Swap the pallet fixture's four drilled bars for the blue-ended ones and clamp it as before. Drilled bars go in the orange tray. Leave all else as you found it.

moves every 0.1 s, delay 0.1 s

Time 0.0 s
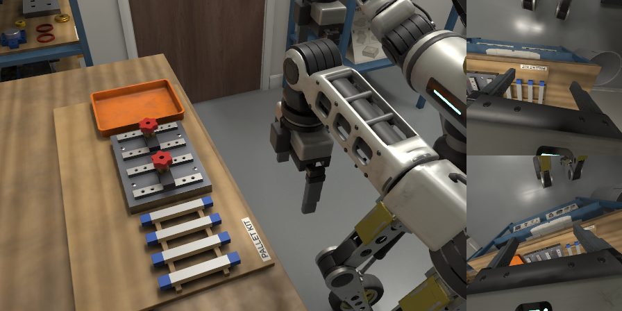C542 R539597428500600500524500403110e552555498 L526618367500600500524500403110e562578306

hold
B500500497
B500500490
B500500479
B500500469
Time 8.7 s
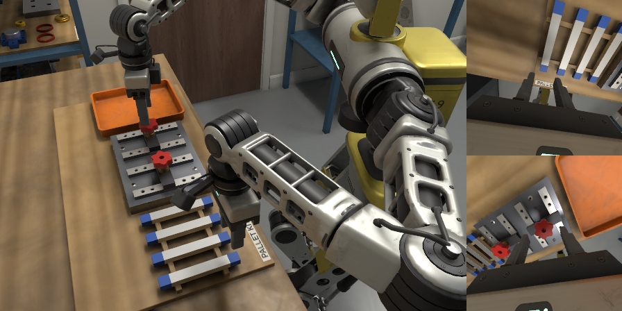C542 R451636439501600500489500599062e498564490 L500639356500600500462500593038e551590306

R501526500500499501500
R501526501
R500517501500499500500
R500509500
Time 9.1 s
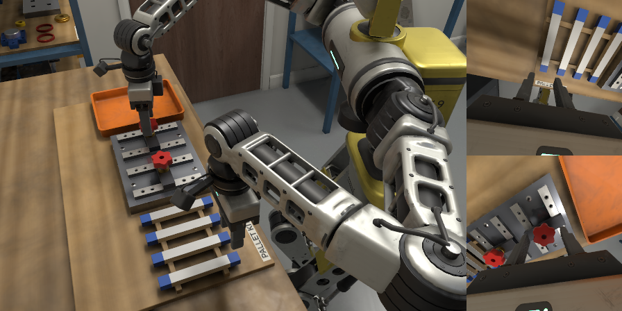C542 R451645439500600500488500599062e497568490 L500639356500600500463500593038e551590306

hold
hold
R500500500499500500460
R500500500499500500460
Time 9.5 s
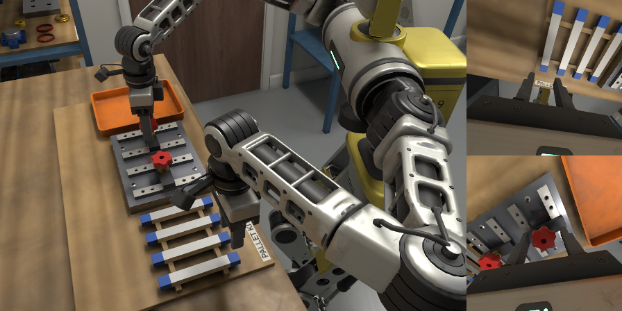C542 R451647439500600500487500599062e496569490 L500639356500600500463500593038e551590306

R501500500500500500460
R500500501501500500490
R500500501500498500490
R500500501500489500490
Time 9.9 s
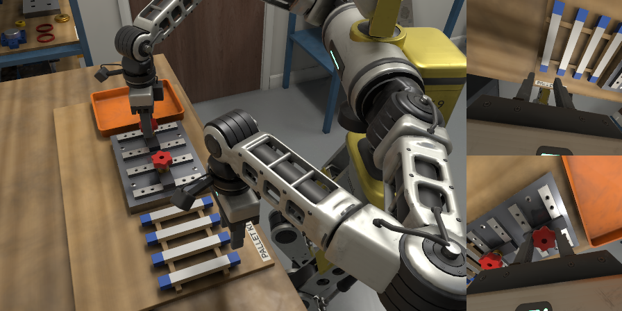C542 R451647438500600499487501599040e496569490 L500639356500600500463500593038e551590306

R500500501501476500500
R500500501501460500500
R500500501501448501500
R500500502501444501500
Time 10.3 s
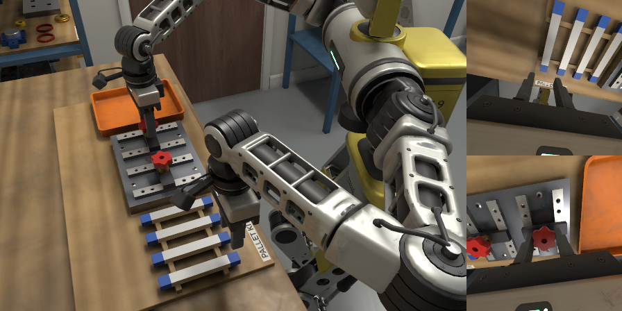C542 R451647438500600499446501584040e495571492 L500639356500600500463500593038e551590306

R500500502501444501500e498505504
R500500502501445501500
R500500502500445501500
R500500502500444501500
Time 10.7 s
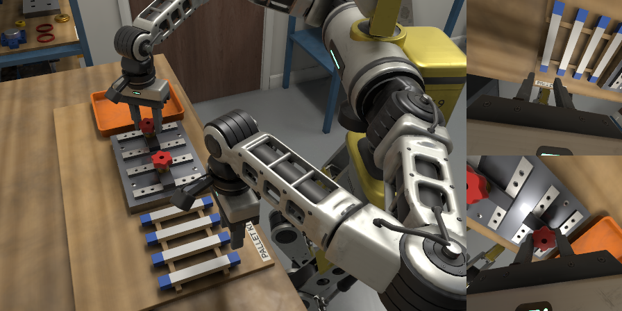C542 R451647438501600499400501506040e494575494 L500639356500600500463500593038e551590306

R500500502500444502500
R500500502500445502500e500503505
R499500502500445501500
R499500502500444501500
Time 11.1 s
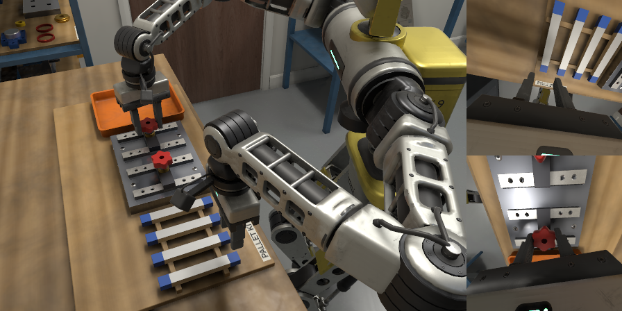C542 R451647438501600500429501430040e493578495 L500639356500600500463500593038e551590306

R499500502500444501500
R499500502500445501500
R499500501499445501500
R499500501499444501500e500503504
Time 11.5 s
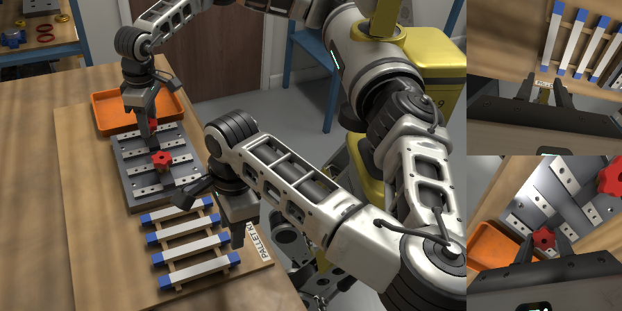C542 R451647438501600500494501400040e493581496 L500639356500600500463500593038e551590306

R499500501499448501540
R499500501499468501540
R499500501499489501540
R500500500499498500535
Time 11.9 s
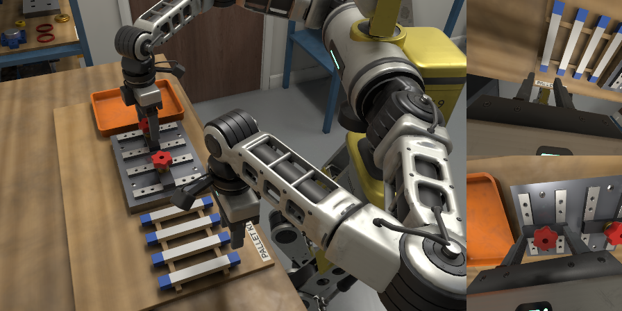C542 R451647439500600500552500414082e493582497 L500639356500600500463500593038e551590306

hold
hold
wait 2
R501509498500507500500
R501517498500513500500
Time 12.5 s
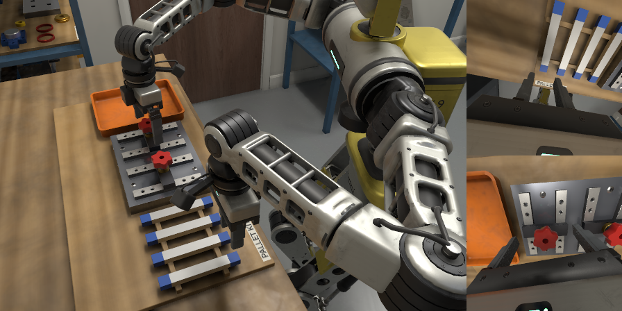C542 R451647439500600500552500415108e493582497 L500639356500600500463500593038e551590306

R500516498501512500500
R500509499500507500500
hold
hold
